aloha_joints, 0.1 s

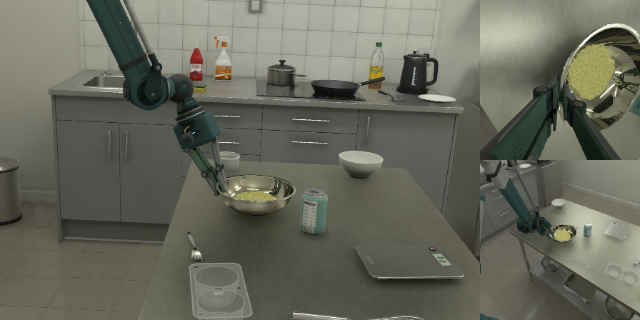R joints 17 41 154 -18 71 -44, 793 -332 939, 22 -38 -90, 45 -78 44, 6. Torso joints 311. Camera -327 -1555 1520, 67 68 -29, 72 -69 4
[0.303, 0.722, 2.691, -0.316, 1.243, -0.775, 0.03, 0.311]

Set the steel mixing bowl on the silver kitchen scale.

[0.303, 0.703, 2.675, -0.315, 1.241, -0.772, 0.00, 0.311]
